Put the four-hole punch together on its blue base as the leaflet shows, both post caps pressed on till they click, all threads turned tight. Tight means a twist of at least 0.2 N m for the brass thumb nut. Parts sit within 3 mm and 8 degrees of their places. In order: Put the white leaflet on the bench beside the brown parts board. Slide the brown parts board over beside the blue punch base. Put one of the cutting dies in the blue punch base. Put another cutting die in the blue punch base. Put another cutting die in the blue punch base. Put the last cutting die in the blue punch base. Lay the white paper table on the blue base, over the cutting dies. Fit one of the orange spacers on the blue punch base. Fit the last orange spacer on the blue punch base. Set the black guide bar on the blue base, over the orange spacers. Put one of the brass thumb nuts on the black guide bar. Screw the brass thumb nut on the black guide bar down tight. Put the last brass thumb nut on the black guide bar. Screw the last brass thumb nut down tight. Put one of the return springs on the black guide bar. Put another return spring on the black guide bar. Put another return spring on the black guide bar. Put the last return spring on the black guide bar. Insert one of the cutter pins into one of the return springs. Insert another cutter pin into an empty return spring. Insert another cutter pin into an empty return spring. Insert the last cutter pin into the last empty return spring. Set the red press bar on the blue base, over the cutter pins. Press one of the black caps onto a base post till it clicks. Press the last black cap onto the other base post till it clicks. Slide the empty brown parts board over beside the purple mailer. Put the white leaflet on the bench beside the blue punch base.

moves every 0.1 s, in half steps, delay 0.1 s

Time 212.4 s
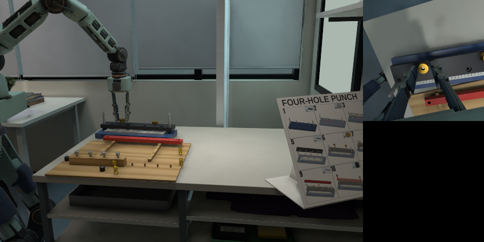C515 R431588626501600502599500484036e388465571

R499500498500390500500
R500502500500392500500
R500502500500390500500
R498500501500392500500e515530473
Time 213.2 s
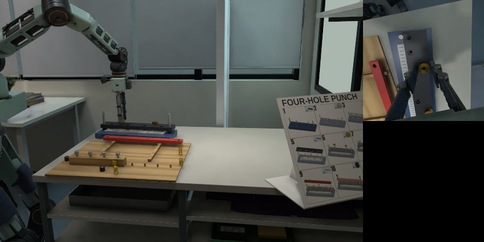C515 R432588626501600501498499600036e393476558

R501502497499430498500e509528479
R500500500499462498500
R500500500500486500465
hold
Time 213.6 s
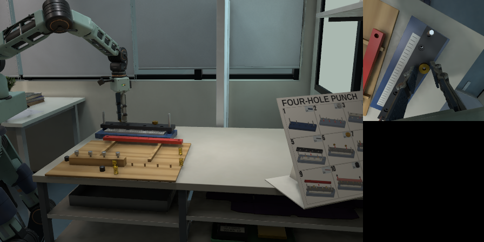C515 R432588626501600501449500586036e395482554

hold
hold
hold
hold
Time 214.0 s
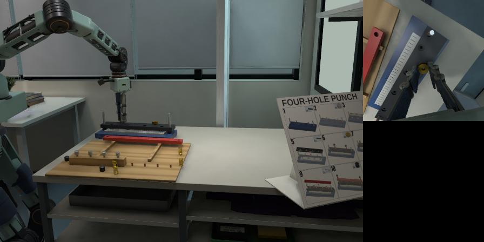C515 R432588626501600501447500585025e395482554

R501500497500528500500
R501500497500556500500e497488508
R501500497500580500500
R501500497501596502500
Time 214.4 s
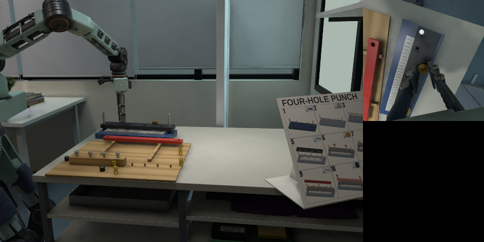C515 R432588626501600501471499596025e395481555

R501500497501606502500e490476519
R501500497500606500500
R501500497500606500500
R501500497500606500500e490474523
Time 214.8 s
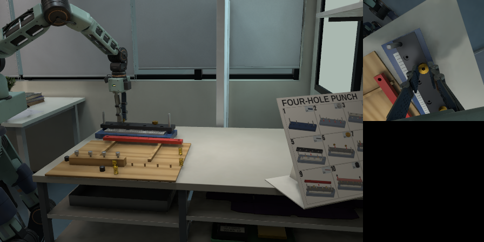C515 R431588626501600502547498588025e393475559

R501500497500606500500
R502500499501606502500
R502500499501606502500
R502500499500604500500
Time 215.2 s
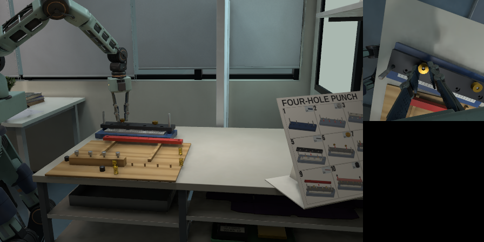C515 R431588626501600502592499538025e390470564

R502500499498604501500e486478531
R502500499499604503500
R502500499500604500500
R502500499500606500500
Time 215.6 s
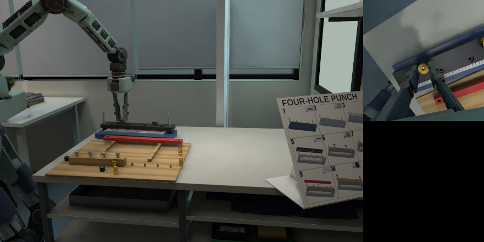C515 R431588626501600502588500452025e387465571

R502500499500604500500
R502500499500604500500
R504498499500606500500e486488529
R504498499500604500500
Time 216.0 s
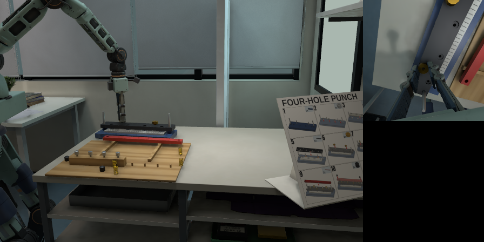C515 R431588626501600502528501404025e384461579

R504498499500604500500
R504498499500606500500
R504498499500606500500
R504498499500604500500
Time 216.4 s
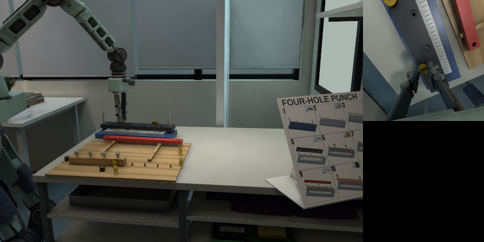C515 R431589626501600501452501412025e381459586

R504498499500604500500
R502498499500604500500e486494531
R502498499499606498500
R502498499500606500500
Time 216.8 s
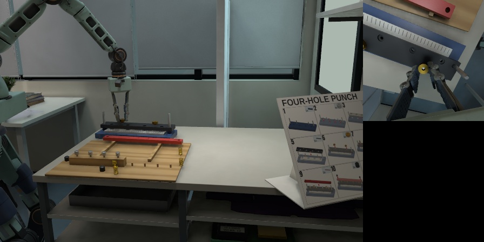C515 R431589627500600502404501472025e377457593

R502498499500604500500
R502498499500606500500
R502498499498604501500e486502531
R502498499498600501500
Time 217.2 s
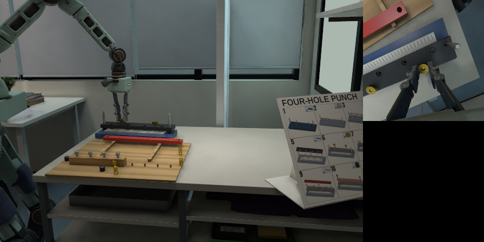C515 R431589627500600502413499549025e374457601

R502498499500586500500e482504541
R502498499500568500500e477506550
R502498499500538500500
hold
